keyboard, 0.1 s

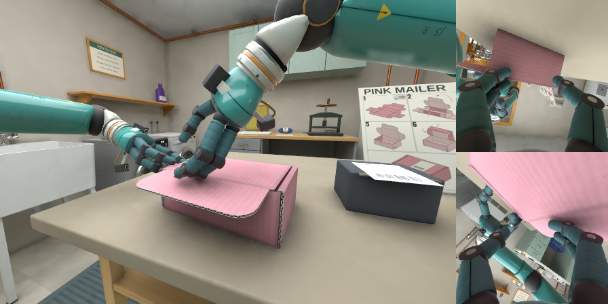R -66 47 267, -66 71 25, 25 52 -82, 67, tips 0 -45 145, 12 33 144, -12 44 146. L -117 92 365, 88 41 -22, 16 19 97, 68, tips 0 43 145, 12 -41 146, -12 -44 146. Base. Head -4 10. Camera 161, 0 18 98, 100 0 0

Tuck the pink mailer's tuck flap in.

R> d1 f3 w4 e1 l1 z8 index 0 3 0 L> x16 middle 0 1 1
